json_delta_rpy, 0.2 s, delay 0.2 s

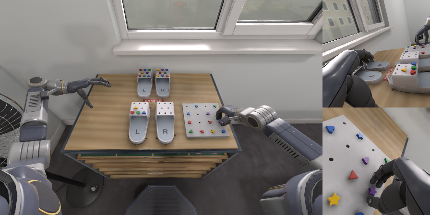R 469 -316 43, 2 0 -100, 99 13 2, 22, tips 15 28 125, 24 66 126, 6 66 126, -10 41 66, -22 39 59. L 542 297 157, -8 -65 -76, -52 68 -53, 96, tips 15 23 117, 21 -116 118, 4 -117 119, -12 -117 115, -28 -114 95. Base. Head 0 52. Camera 107 0 623, 62 0 -79, 0 -100 0

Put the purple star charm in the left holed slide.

{"right": {"grip": 0.11, "thumb": {"thumb_x": -0.1, "thumb_y": 3.0, "thumb_z": -0.1}, "index": {"index_x": 0.0, "index_y": -3.0, "index_z": 0.0}, "middle": {"middle_x": 0.0, "middle_y": -3.0, "middle_z": 0.0}}}
